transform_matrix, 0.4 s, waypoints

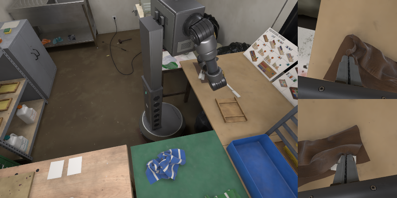R 358 -95 923, 26 -12 -96, -44 -90 -1, 2. L 458 84 915, 28 -5 -96, -19 -98 0, 1. Base. Camera -466 -911 1864, 21 60 -77, 93 -37 -4
right matrix: 0.860 -0.438 0.261 0.358 -0.421 -0.899 -0.120 -0.095 0.288 -0.007 -0.958 0.923; gripper: 0.002
left matrix: 0.942 -0.187 0.279 0.458 -0.179 -0.982 -0.053 0.084 0.284 0.000 -0.959 0.915; gripper: 0.001
base: 0.000 0.000 0.000

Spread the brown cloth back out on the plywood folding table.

right matrix: 0.899 -0.305 0.313 0.413 -0.290 -0.952 -0.093 -0.125 0.327 -0.007 -0.945 0.942; gripper: 0.000
left matrix: 0.927 -0.190 0.323 0.496 -0.180 -0.982 -0.062 0.085 0.329 -0.001 -0.944 0.934; gripper: 0.000
